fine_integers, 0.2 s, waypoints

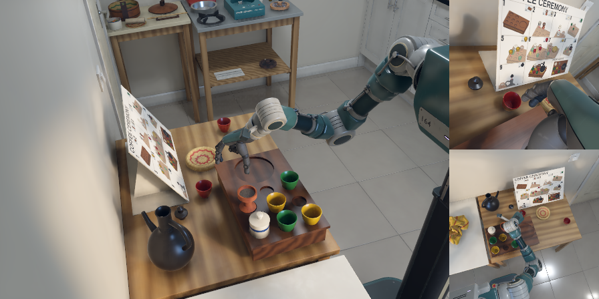R 535 -278 1033, 13 11 -98, 63 -78 0, 86, tips 15 -4 125, 24 97 126, 6 97 126, -10 41 66, -21 39 60. Base. Camera 775 615 1836, -19 -76 -63, -96 28 -6
53462,-27817,103314,-28914,-10236,-2552,8579,1466,-355,12451,2421,9720,12558,594,9727,12579,-970,4052,6623,-2111,3875,5996,0,0,0

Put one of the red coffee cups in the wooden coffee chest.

59669,-34434,100493,-28691,-11689,-1384,8611,1481,-364,12437,2418,9738,12555,590,9745,12579,-974,4069,6595,-2087,3866,5999,-6,-59,1
